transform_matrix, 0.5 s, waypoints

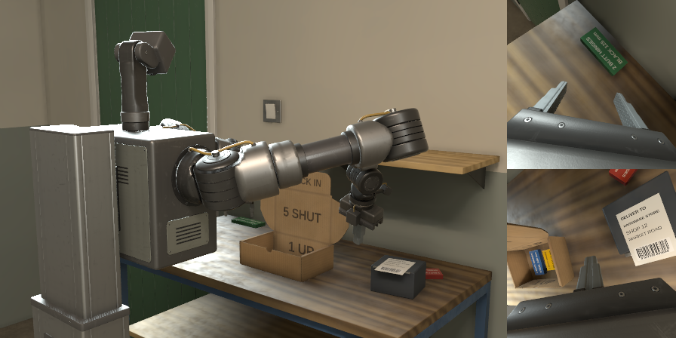R 594 -250 139, 31 26 -91, 0 -96 -28, 0. L 778 385 77, 44 32 -84, 59 -80 0, 87. Base. Camera -752 -1102 598, 72 67 -17, 68 -74 -1
right matrix: 0.952 0.005 0.306 0.594 -0.080 -0.961 0.263 -0.250 0.296 -0.275 -0.915 0.139; gripper: 0.000
left matrix: 0.675 0.594 0.438 0.778 0.497 -0.805 0.325 0.385 0.545 -0.002 -0.838 0.077; gripper: 0.087
base: 0.000 0.000 0.000

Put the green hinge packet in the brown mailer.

right matrix: 0.950 -0.015 0.311 0.589 -0.100 -0.961 0.258 -0.261 0.295 -0.276 -0.915 0.139
left matrix: 0.683 0.585 0.437 0.756 0.489 -0.811 0.321 0.408 0.543 -0.005 -0.840 0.077
base: 0.009 0.000 -0.047
